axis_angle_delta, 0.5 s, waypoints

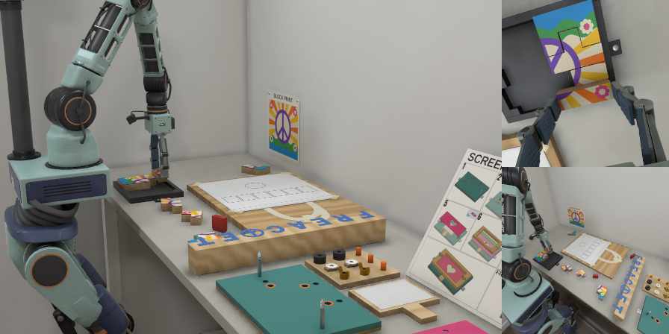R 339 248 54, 0 1 -100, 0 100 1, 82. Base. Camera -283 -1800 586, 40 88 -24, 91 -42 -1

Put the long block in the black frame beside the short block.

position: 0.2 0.1 -1.2; rotation: 0.05 -0.27 -0.96 0.1; gripper: 7.4
